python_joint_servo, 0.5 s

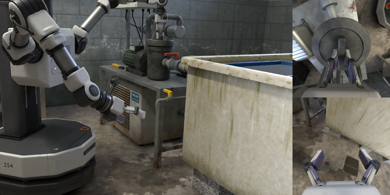R joints 129 41 99 65 -39 10, 612 -336 520, 53 68 -51, 85 -39 36, 96. L joints 161 39 72 -36 -85 102, 501 561 774, 0 -1 -100, -92 -40 1, 17. Torso joints 217. Camera 919 -1353 863, -24 94 -24, 97 26 4
right.servo_j([2.257, 0.722, 1.729, 1.137, -0.683, 0.170])
right.gripper.move(0.096)
left.servo_j([2.807, 0.678, 1.250, -0.621, -1.490, 1.782])
left.gripper.move(0.017)
torso.move(0.217)

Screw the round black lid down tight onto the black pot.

left.servo_j([2.816, 0.707, 1.311, -0.651, -1.435, 1.812])
left.gripper.move(0.000)
